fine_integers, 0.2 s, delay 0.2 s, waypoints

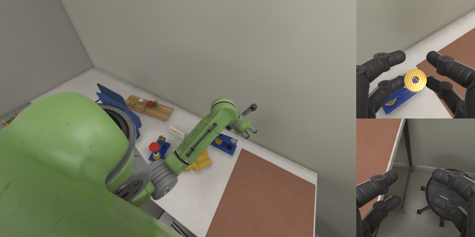R 261 -557 1058, 67 21 -71, 29 -96 0, 40, tips 18 -28 146, 18 28 147, -18 28 147, -18 -28 147. L 576 41 1121, 61 -34 -72, -49 -87 0, 24, tips 18 20 147, 18 -20 146, -18 -20 147, -18 20 147. Base. Head 39 51. Camera 91 46 1654, 48 39 -78, 63 -78 0
26068,-55710,105831,-27733,-4142,-11408,3975,1842,-2797,14639,1842,2777,14652,-1842,2777,14652,-1842,-2773,14653,57636,4067,112115,26570,-6899,10756,2427,1846,2021,14675,1842,-2006,14636,-1842,-2031,14654,-1842,2050,14673,0,0,0,6837,8978

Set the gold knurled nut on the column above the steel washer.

26057,-55718,105827,-27728,-4210,-11377,3937,1842,-2825,14706,1842,2804,14595,-1842,2803,14595,-1842,-2811,14592,59694,3351,106954,26270,-7481,10754,2479,1846,1980,14656,1842,-2038,14645,-1842,-548,14167,-1842,680,14226,0,-14,0,6832,8978
